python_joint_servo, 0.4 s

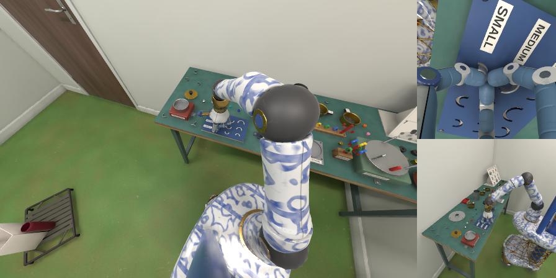R joints -54 33 -2 96 1 50 43, 359 386 13, 0 0 -100, 99 14 0, 4, tips 0 -10 133, 9 5 132, -8 5 132. Torso joints 420. Base. Camera -7 189 626, 40 28 -87, 58 -82 0
arm.servo_j([-0.934, 0.581, -0.030, 1.679, 0.021, 0.880, 0.756])
arm.gripper.move(0.004)
arm.move_thumb(0.000, -0.010, 0.133)
arm.move_index(0.009, 0.005, 0.132)
arm.move_middle(-0.008, 0.005, 0.132)
torso.move(0.420)
base.move(0.000, 0.000, 0.000)

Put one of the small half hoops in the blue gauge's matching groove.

arm.servo_j([-0.933, 0.584, -0.031, 1.680, 0.021, 0.877, 0.755])
arm.gripper.move(0.012)
arm.move_thumb(0.000, -0.014, 0.133)
arm.move_index(0.011, 0.007, 0.132)
arm.move_middle(-0.011, 0.007, 0.132)
